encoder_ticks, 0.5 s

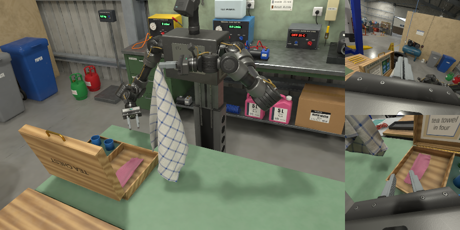R joints 4 30 -5 124 -58 -31 53, 486 -184 204, 63 60 -49, 68 -73 0, 36. L joints 70 44 -31 122 -45 -2 99, 538 107 644, 43 -90 0, -90 -43 1, 2. Torso joints 884. Base. Camera 1475 805 1102, -69 -50 -52, -53 84 -9
2092,2390,1993,3462,1388,1700,2654,36,2840,2550,1691,3431,1531,2029,3170,2,884,0,0,2048

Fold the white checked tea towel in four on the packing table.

2093,2389,1991,3465,1387,1697,2655,36,2923,2448,1667,3329,1513,2134,3150,0,884,0,0,2048
